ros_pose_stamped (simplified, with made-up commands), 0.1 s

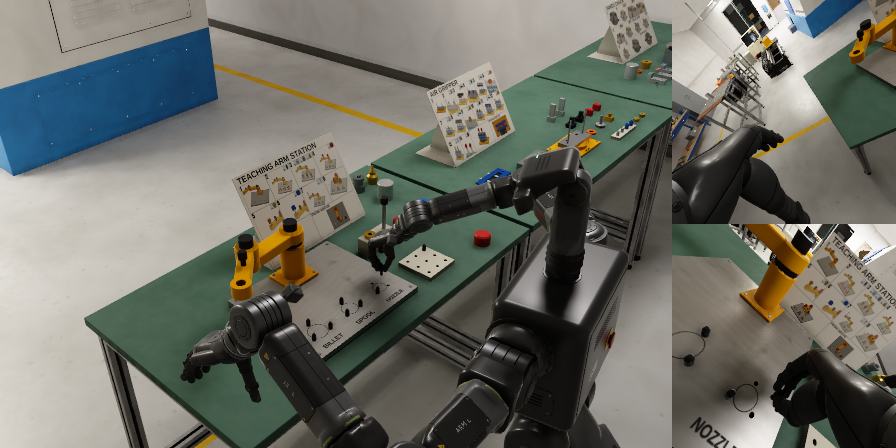R 571 -326 64, 0 0 -100, 100 -3 0, 3, tips 16 36 124, 24 55 125, 6 53 125, -10 42 57, -22 42 51. L 402 478 383, 0 0 -100, -100 1 0, 96, tips 15 12 123, 21 -106 124, 4 -106 125, -13 -107 122, -28 -104 102. Base. Camera -247 1076 1234, 48 -70 -53, -83 -55 -3
right_pose: {position: {x: 0.5715, y: -0.3261, z: 0.0640}, orientation: {x: 0.718, y: 0.696, z: -0.002, w: 0.001}}
right_gripper: {position: 0.0030}
right_thumb: {thumb_x: 0.0156, thumb_y: 0.0362, thumb_z: 0.1236}
right_index: {index_x: 0.0240, index_y: 0.0552, index_z: 0.1251}
right_middle: {middle_x: 0.0064, middle_y: 0.0532, middle_z: 0.1249}
right_ring: {ring_x: -0.0102, ring_y: 0.0416, ring_z: 0.0565}
right_little: {little_x: -0.0217, little_y: 0.0417, little_z: 0.0513}
left_pose: {position: {x: 0.4017, y: 0.4778, z: 0.3829}, orientation: {x: -0.705, y: 0.710, z: 0.000, w: 0.002}}
left_gripper: {position: 0.0960}
left_thumb: {thumb_x: 0.0150, thumb_y: 0.0120, thumb_z: 0.1231}
left_index: {index_x: 0.0211, index_y: -0.1057, index_z: 0.1242}
left_middle: {middle_x: 0.0040, middle_y: -0.1062, middle_z: 0.1253}
left_ring: {ring_x: -0.0126, ring_y: -0.1069, ring_z: 0.1215}
left_little: {little_x: -0.0281, little_y: -0.1044, little_z: 0.1022}
base: {forward: 0.0000, left: 0.0000, turn_left: 0.000}

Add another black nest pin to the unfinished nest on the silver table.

right_pose: {position: {x: 0.5830, y: -0.2979, z: 0.0622}, orientation: {x: 0.709, y: 0.706, z: -0.002, w: 0.001}}
right_gripper: {position: 0.0000}
right_thumb: {thumb_x: 0.0158, thumb_y: 0.0448, thumb_z: 0.1212}
right_index: {index_x: 0.0220, index_y: 0.0501, index_z: 0.1229}
right_middle: {middle_x: 0.0063, middle_y: 0.0494, middle_z: 0.1225}
right_ring: {ring_x: -0.0101, ring_y: 0.0436, ring_z: 0.0556}
right_little: {little_x: -0.0210, little_y: 0.0408, little_z: 0.0518}
left_pose: {position: {x: 0.4023, y: 0.4784, z: 0.3823}, orientation: {x: -0.704, y: 0.710, z: 0.000, w: 0.001}}
base: {forward: 0.0001, left: 0.0000, turn_left: 0.000}
